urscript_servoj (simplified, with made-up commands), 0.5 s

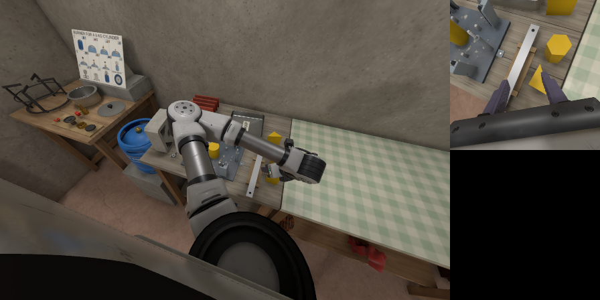R joints -46 95 100 142 120 102 -129, 611 -53 900, 46 31 -83, 54 -84 -1, 57. Torso joints 647. Base. Camera 242 24 1432, 59 20 -79, 32 -95 0
servoj([-0.8023, 1.6528, 1.7428, 2.4862, 2.0991, 1.7852, -2.2443])
rq_move(122)
set_torso([0.647])
set_base([0.000, 0.000, 0.0000])

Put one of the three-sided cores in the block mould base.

servoj([-0.5777, 1.7476, 1.9041, 2.4375, 2.1156, 1.8007, -2.5192])
set_torso([0.646])
set_base([0.000, 0.000, 0.0001])
